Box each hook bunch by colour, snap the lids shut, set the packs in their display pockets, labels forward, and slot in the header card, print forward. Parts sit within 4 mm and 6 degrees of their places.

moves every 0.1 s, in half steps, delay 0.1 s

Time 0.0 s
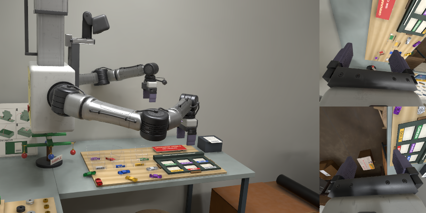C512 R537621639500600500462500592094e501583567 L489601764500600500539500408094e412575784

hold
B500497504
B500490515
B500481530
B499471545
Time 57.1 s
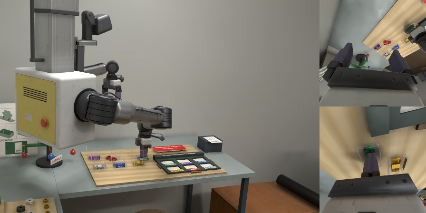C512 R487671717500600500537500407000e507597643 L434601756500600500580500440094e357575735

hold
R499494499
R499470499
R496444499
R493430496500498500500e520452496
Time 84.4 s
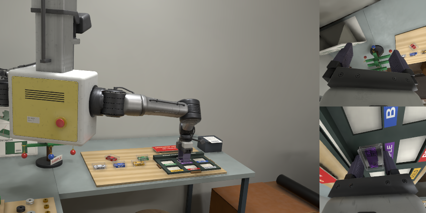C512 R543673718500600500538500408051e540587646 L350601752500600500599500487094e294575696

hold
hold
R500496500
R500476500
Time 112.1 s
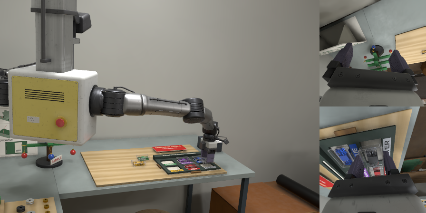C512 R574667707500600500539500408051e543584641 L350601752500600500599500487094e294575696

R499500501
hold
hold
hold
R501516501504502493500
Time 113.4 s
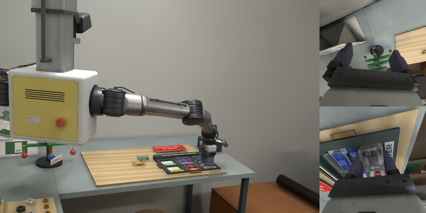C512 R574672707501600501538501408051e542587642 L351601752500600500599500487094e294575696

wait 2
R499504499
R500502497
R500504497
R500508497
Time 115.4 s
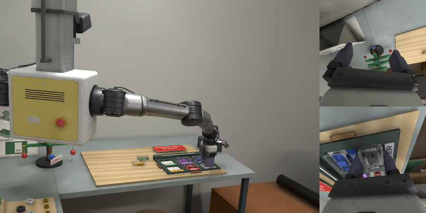C512 R575672707500600500538500408051e541588643 L350601752500600500599500487094e294575696

R501498499
R501504501
R499508501
R497508500
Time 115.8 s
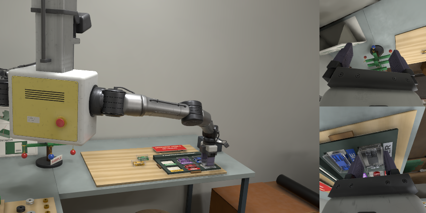C512 R575672707500600500538500408051e541588642 L350601752500600500599500487094e294575696

R500506500
hold
hold
hold
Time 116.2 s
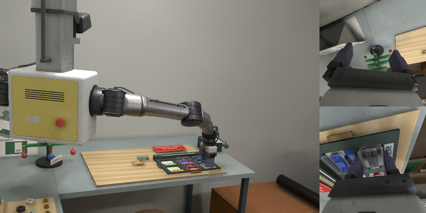C512 R575673707500600500538500408051e541589643 L350601752500600500599500487094e294575696

hold
R500500500500500500510
R500500500500500500508
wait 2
R500496500
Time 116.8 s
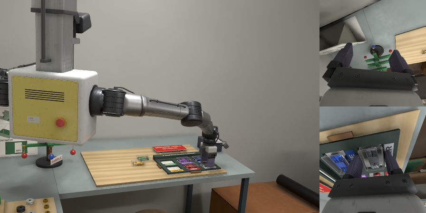C512 R575673707500600500538500408059e541589643 L350601752500600500599500487094e294575696

R500476500e507478495
R494456500
R466448505
R431456508500500500496
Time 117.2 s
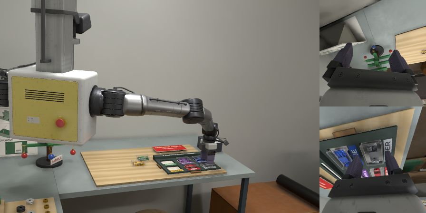C512 R574667707500600500538500408059e542585641 L350601752500600500599500487094e294575696

R400476513
R387494512e504476496
R383502514
R383504517
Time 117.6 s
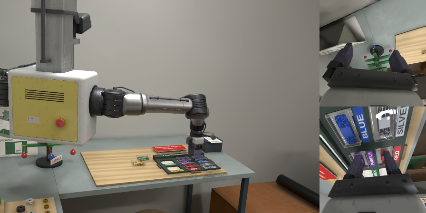C512 R554663709501600500538500408055e545579637 L350601752500600500599500487094e294575696

R382504515
R382504515
R383504514e482496538
R385506515499502501500e477492544
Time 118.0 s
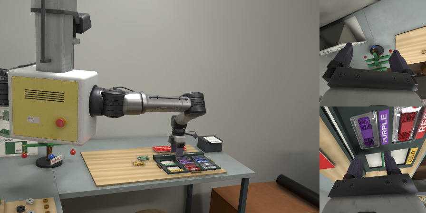C512 R529663712501600500538500408055e543578641 L350601752500600500599500487094e294575696

R385504515e473494548
R382504515
R383504514
R386504514
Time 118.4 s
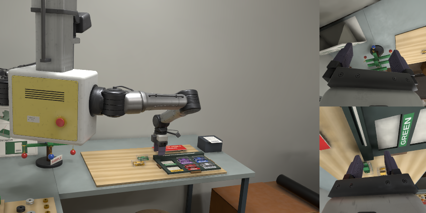C512 R505664715500600500538500407055e538577651 L350601752500600500599500487094e294575696

R403504513e462500552
R424504510e467498543
R459500507e481500521
hold
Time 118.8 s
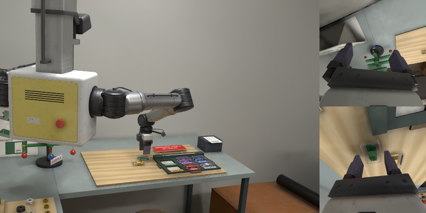C512 R487665718500600500538500407055e530577661 L350601752500600500599500487094e294576696

hold
hold
hold
hold
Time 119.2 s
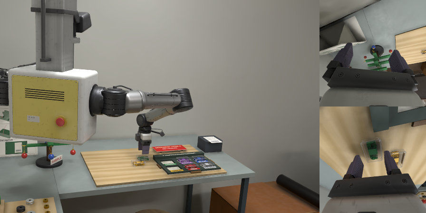C512 R487665718500600500538500407055e530578662 L350601752500600500599500487094e294575696

hold
R501498499
hold
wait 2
R499524499
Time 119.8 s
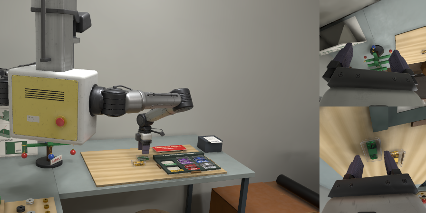C512 R487665718500600500538500407055e530578662 L350601752500600500599500487094e294575696

R499544499
R497546497
R499532499
R500516500
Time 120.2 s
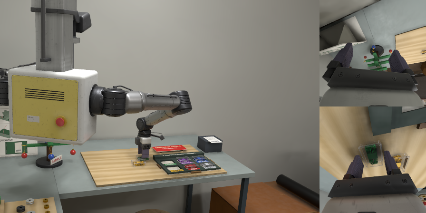C512 R486671717500600499538500407055e528581663 L350601752500600500599500487094e294575696

R501506501
hold
R500500500500500500493
hold
hold
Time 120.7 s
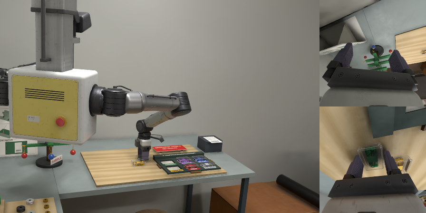C512 R486673717500600500538500407055e528583663 L350601752500600500599500487094e294575696

hold
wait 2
R500496500
R500478500500500500497
R504458501
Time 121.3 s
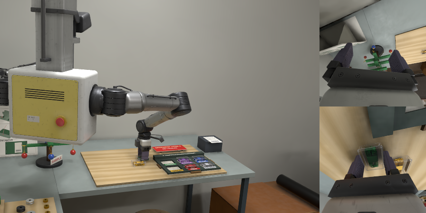C512 R486673717500600500538500407051e528583663 L350601752500600500599500487094e294575696

R527442494
R553440486e539460457
R581458475500500500500e545470444
R599480473e545482438
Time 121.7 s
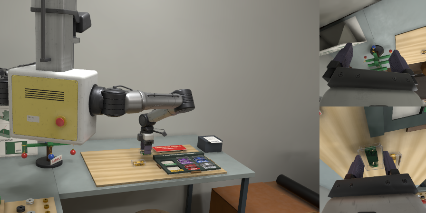C512 R491663716500600500538500407051e533577658 L350601752500600500599500487094e294575696

R607498470
R604508470500498500500
R586526475
R561538482
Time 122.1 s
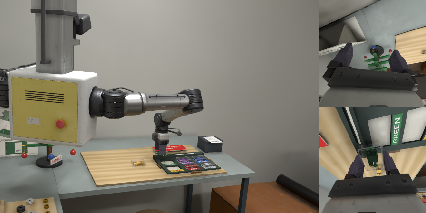C512 R512661710500600500538500408051e541575645 L350601752500600500599500487094e294576696

R532532491
hold
hold
hold
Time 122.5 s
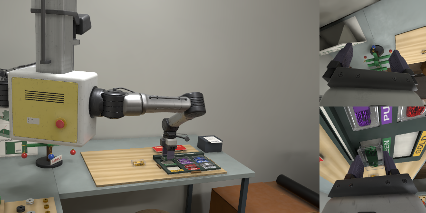C512 R521667708500600500539500408051e543578642 L350601752500600500599500487094e294576696

R501516501502500491500
R503530503506500484500
R500526500
R496512499
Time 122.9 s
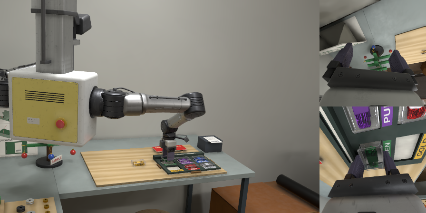C512 R521670708505600502539500408051e542579643 L350601752500600500599500487094e294576696

R499508499499500504500
R500510500496500510500
R501510501496500510500
R503512500496500507500
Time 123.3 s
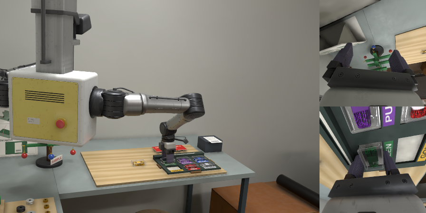C512 R521672708504600502538500408051e542580644 L350601752500600500599500487094e294576696

R503510500499500504500
hold
hold
R500502500
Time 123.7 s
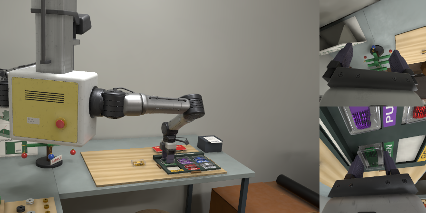C512 R521672708500600500538500408051e542581643 L350601752500600500599500487094e294576696

R499498499
R497498497
R499500499
R500504500
R499508501
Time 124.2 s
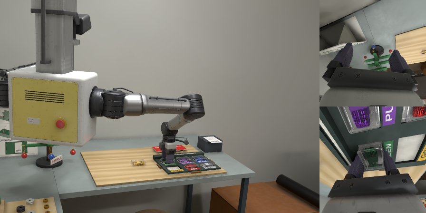C512 R520672708500600500538500408051e542581643 L350601752500600500599500487094e294576696

hold
R499506501500500500500
hold
hold
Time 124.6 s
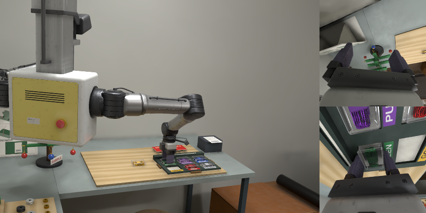C512 R521672708500600500538500408051e542581643 L351601752500600500599500487094e294576696

R499500501500500500500
hold
hold
hold
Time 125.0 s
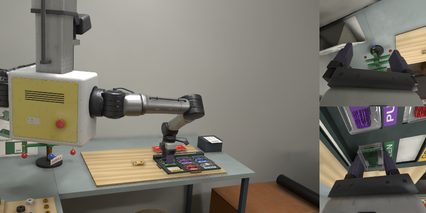C512 R520672708500600500539500408051e542581644 L350601752500600500599500487094e294576696

hold
R500500500500500500508
hold
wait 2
R500494500
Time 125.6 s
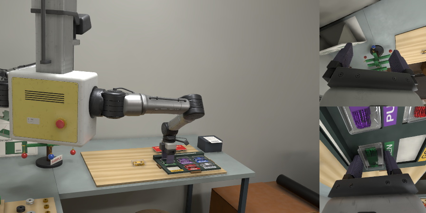C512 R520672708500600500538500408059e542581644 L350601752500600500599500487094e294576696

R499476499
R490458496
R461452490
R430462483500500500508
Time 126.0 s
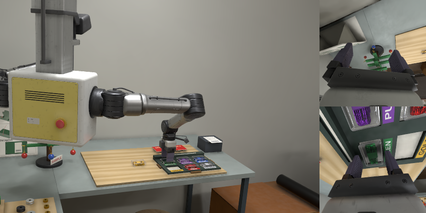C512 R520668708500600500539500408059e543579642 L350601752500600500599500487094e294576696

R404482476e493486517
R394500472e485496529
R389506471e480502538
R392508474500498500500
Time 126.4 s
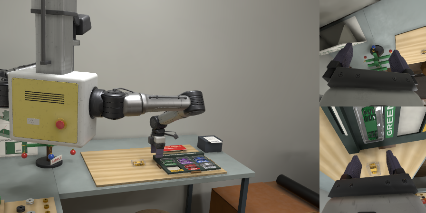C512 R502663703500600500539500408067e542577644 L350601752500600500599500487094e294576696

R407510476
R428504482
R461504490
hold
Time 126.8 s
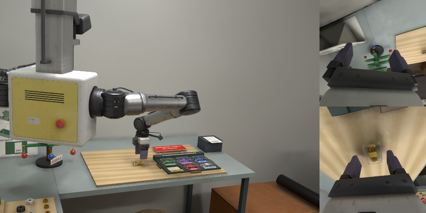C512 R483665698500600500539500408067e537578652 L350601752500600500599500487094e294576696

R501500499
hold
R500506500
R501526499
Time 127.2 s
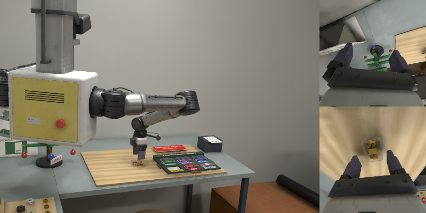C512 R482665698500600500539500408067e537579653 L350601752500600500599500487094e294576696

R503542497500502500500
R503542497
R500530500
hold
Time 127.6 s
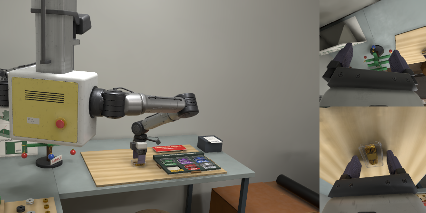C512 R482672697500600500538500408067e536582654 L350601752500600500599500487094e294576696

hold
R500500500500500500481
hold
hold
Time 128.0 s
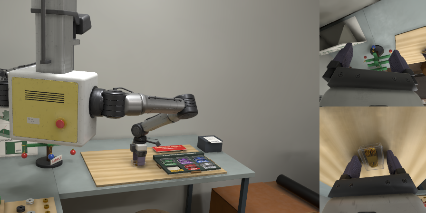C512 R482673697500600500539500408067e535583654 L350601752500600500599500487094e294576696

hold
hold
hold
hold
R500484500
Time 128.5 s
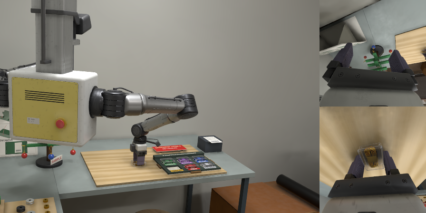C512 R482673697500600500539500408051e535583654 L350601752500600500599500487094e294576696

R503464500
R524452497
R555456490e531470453
R583470482e537476437
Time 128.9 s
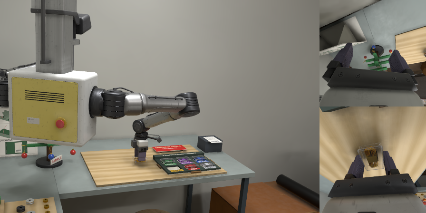C512 R485666697500600500539500408051e537580652 L350601752500600500599500487094e294576696

R597486479e537482431
R602498478
R604498480
R606500480
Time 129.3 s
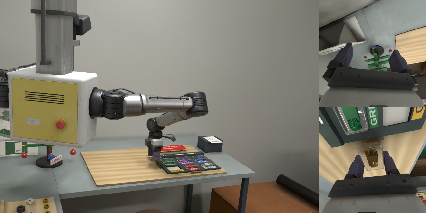C512 R504664693500600500539500408051e545577638 L350601752500600500599500487094e294576696

R606502480
R594510482
R577518486e508498470
R549518490e502500489
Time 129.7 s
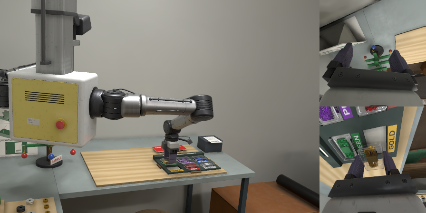C512 R525665689500600500539500408051e550577624 L350601752500600500599500487094e294576696

hold
hold
hold
R500500500
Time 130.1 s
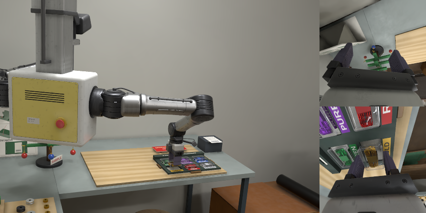C512 R529667688500600500539500408051e550577622 L350601752500600500599500487094e294576696

hold
R500504500500500497500
R500518500502500491500e498514506
R500526500506500487500e498518506
R497520497e499514501
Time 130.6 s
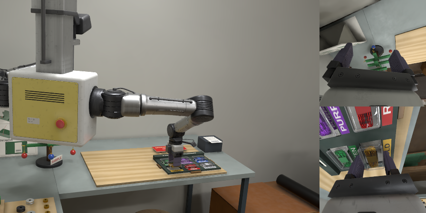C512 R529669688504600501539500408051e550578623 L350601752500600500599500487094e294576696

R496510499
R500508500498500506500
R501508501495500509500
R501508501496500510500
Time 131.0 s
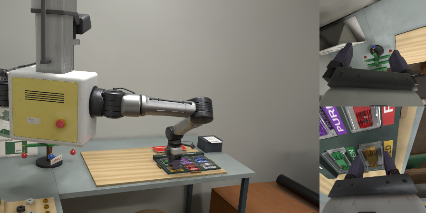C512 R529672688504600502539500408051e550580623 L350601752500600500599500487094e294576696

R500508500496500507500
R501504499499500504500
hold
hold
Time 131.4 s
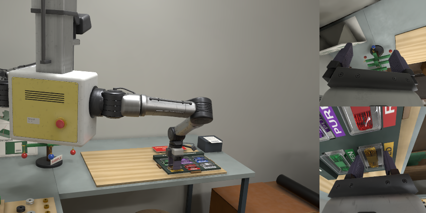C512 R529673688500600500539500408051e549580624 L350601752500600500599500487094e294576696

hold
hold
R499500501500500500508
hold
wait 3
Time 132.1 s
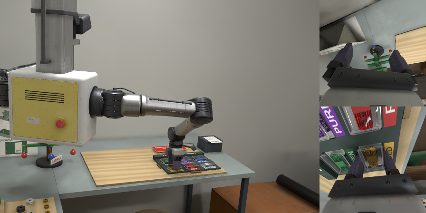C512 R529673688500600500539500408051e549580624 L350601752500600500599500487094e294576696

hold
R500494500
R501474499
R500456506500508500500
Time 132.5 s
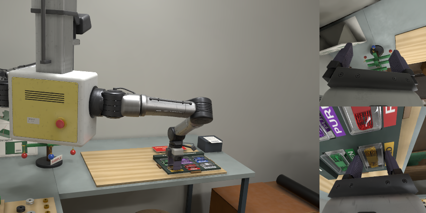C512 R529672688500600500539500408059e549580624 L350601752500600500599500487094e294576696

R496458523500532500500
R488472540500556500535
R485486550500574500500
R485494550500582500500e486498549
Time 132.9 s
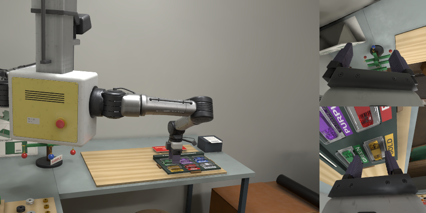C512 R528665692500600500519500402059e549579624 L350601752500600500599500487094e294576696

R483500555500586500500e482498556
R482500562500586500500
R481502566500586500500
R480502568500586500500
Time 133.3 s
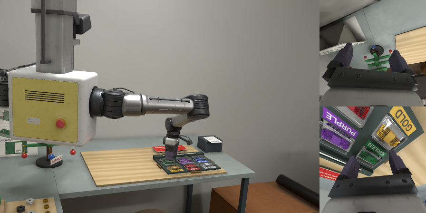C512 R525664704500600500461500408082e546579635 L350601752500600500599500487094e294576696

R481504569500584500500
R481504569500586500500e465506563
R480502568500586500500e463502563
R480502568501586499500
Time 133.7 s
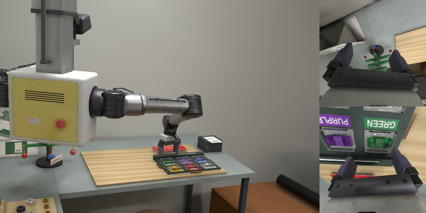C512 R521665718500600500415499447094e540581648 L350601752500600500599500487094e294576696

R480502568501584499500
R481502569500584500500
R481502569500586500500
R481504569501586499500e447512557
